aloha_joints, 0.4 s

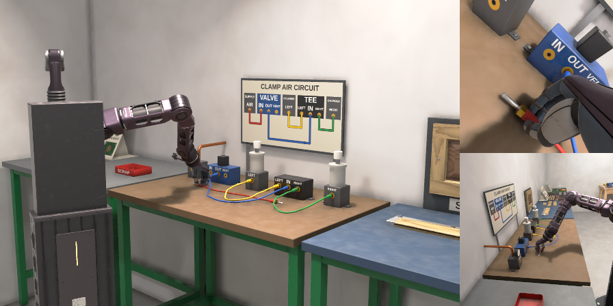R joints 53 116 -102 101 39 -31 102, 181 -632 13, 2 1 -100, 32 -95 0, 8, tips 14 32 103, 18 53 105, 3 51 105, -10 50 103, -22 50 91. Torso joints 686. Base. Camera -2002 380 549, 87 -47 -16, -47 -88 0
[0.922, 2.029, -1.782, 1.771, 0.679, -0.541, 1.778, 0.10, 0.014, 0.032, 0.103, 0.018, 0.053, 0.105, 0.003, 0.051, 0.105, -0.010, 0.050, 0.103, -0.022, 0.050, 0.091, 0.686, 0.000, 0.000, 0.000]

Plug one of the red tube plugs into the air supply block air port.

[1.037, 2.004, -1.758, 1.976, 0.399, -0.868, 1.992, 0.00, 0.015, 0.044, 0.098, 0.018, 0.044, 0.102, 0.004, 0.048, 0.103, -0.010, 0.048, 0.102, -0.023, 0.050, 0.092, 0.686, 0.000, 0.000, 0.000]
